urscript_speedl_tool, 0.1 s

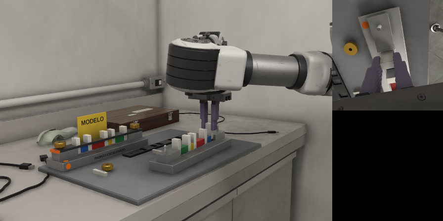R 116 233 1059, -1 100 1, 81 1 -58, 19. Camera 317, 0 18 98, 100 2 0

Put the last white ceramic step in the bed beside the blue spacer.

speedl(in_tool([0.001, 0.004, 0.024, 0.00, 0.00, 0.00]), a=5)
rq_move(231)
